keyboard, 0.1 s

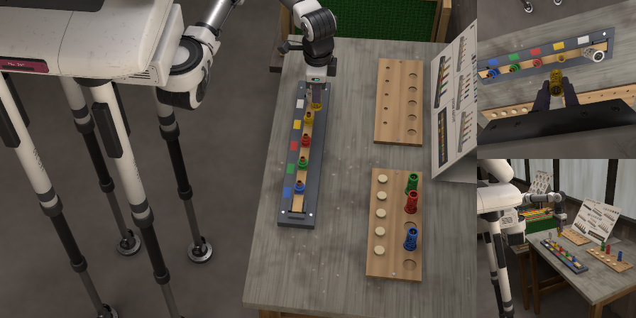R 104 1309 1239, 0 100 0, 15 0 99, 23. Base. Camera 2352, -6 78 62, 100 7 0

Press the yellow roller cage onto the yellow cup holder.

> a1 f8 w4 x10
